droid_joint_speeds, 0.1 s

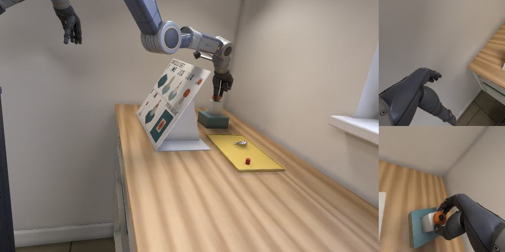R joints 19 46 -3 38 19 -51 -29, 674 -340 970, 0 0 -100, 100 9 0, 28, tips 16 25 124, 24 69 125, 6 68 125, -9 40 59, -21 40 53. L joints 62 43 -92 131 11 -109 70, 387 199 1131, 0 -1 -100, -91 -42 0, 96, tips 15 12 123, 21 -106 124, 4 -106 125, -13 -107 122, -28 -104 102. Torso joints 788. Base. Camera -421 -699 1184, 88 38 -30, 43 -90 12

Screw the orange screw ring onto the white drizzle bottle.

[0.14, 0.54, 0.07, -0.94, 0.75, -0.29, -1.68, 0.86, 0.000, 0.000, 0.000, 0.000, 0.000, 0.000, 0.000, 0.000, 0.000, 0.000, 0.000, 0.000, 0.000, 0.000, 0.000, 0.00, 0.00, 0.00, 0.00, 0.00, 0.00, 0.00, 0.00, 0.000, 0.000, 0.000, 0.000, 0.000, 0.000, 0.000, 0.000, 0.000, 0.000, 0.000, 0.000, 0.000, 0.000, 0.000, 0.000, 0.000, 0.000, 0.00]
